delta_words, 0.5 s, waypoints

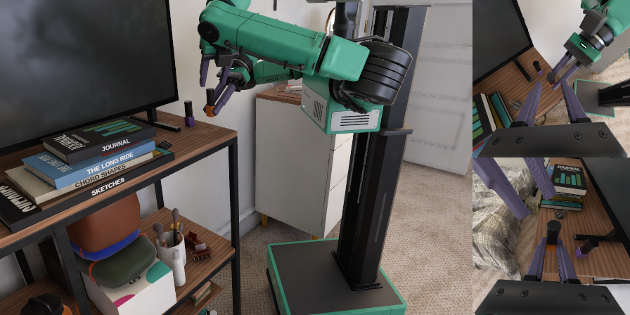R -70 249 831, -50 59 -63, -79 0 62, 20. L -61 166 798, -21 75 63, 95 0 32, 40. Camera 1219, -1 43 90, 100 2 0

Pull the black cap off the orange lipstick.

R left 1 tipaway 0 close 8 L left 11 down 37 away 31 tipaway 0
